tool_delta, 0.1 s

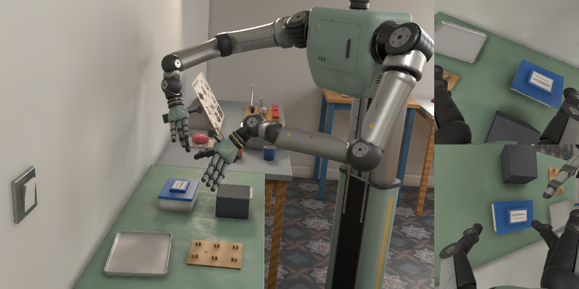R -86 578 1760, 27 84 -47, -12 -46 -88, 89, tips 0 -54 145, 23 102 129, 0 52 147, -23 101 131. L -27 595 1542, -72 68 -12, -23 -7 97, 126, tips 0 103 125, 23 -102 129, 0 -102 129, -23 -102 129. Base. Camera 754, 2 31 95, 100 -5 0

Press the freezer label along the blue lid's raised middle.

R500500500500500500501t500500500i500500501m500500500r500503497 L501499499500500500500t500499501i500500500m500500500r500500500
